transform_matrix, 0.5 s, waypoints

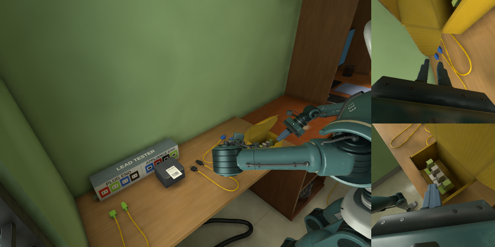R 412 -113 97, 34 62 -70, 89 -46 2, 0. L 529 105 132, 62 -64 -45, -20 43 -88, 20. Base. Camera -38 779 814, 71 -46 -54, -59 -80 -9
right matrix: 0.310 0.886 0.344 0.412 0.629 -0.462 0.625 -0.113 0.713 0.023 -0.701 0.097; gripper: 0.000
left matrix: -0.758 -0.197 0.622 0.529 -0.637 0.428 -0.641 0.105 -0.140 -0.882 -0.450 0.132; gripper: 0.020
base: 0.000 0.000 0.000

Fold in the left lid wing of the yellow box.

right matrix: 0.316 0.887 0.337 0.411 0.635 -0.461 0.620 -0.113 0.705 0.018 -0.709 0.091; gripper: 0.001
left matrix: -0.744 -0.214 0.633 0.496 -0.653 0.436 -0.619 0.076 -0.144 -0.874 -0.464 0.119
